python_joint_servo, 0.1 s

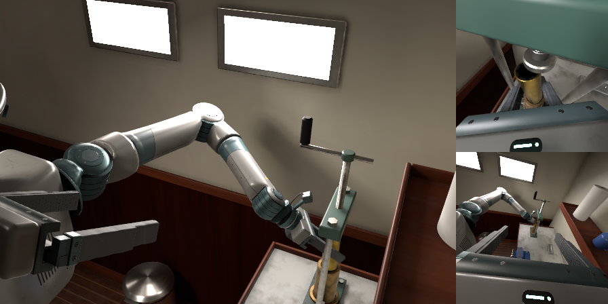R joints 93 30 -23 116 -68 88 14, 425 -52 1588, 13 86 -49, 99 -10 8, 128. L joints 64 81 -85 114 22 -53 -87, 632 574 1064, 73 28 -62, 45 -88 13, 44. Torso joints 860. Camera 738 -343 1921, -38 77 -52, 90 44 0
right.servo_j([1.628, 0.524, -0.399, 2.031, -1.192, 1.544, 0.239])
right.gripper.move(0.128)
left.servo_j([1.111, 1.414, -1.485, 1.996, 0.388, -0.924, -1.518])
left.gripper.move(0.044)
torso.move(0.860)

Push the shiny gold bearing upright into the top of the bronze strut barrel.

right.servo_j([1.629, 0.523, -0.401, 2.032, -1.193, 1.544, 0.241])
left.servo_j([1.127, 1.380, -1.491, 2.007, 0.387, -1.032, -1.586])
left.gripper.move(0.034)
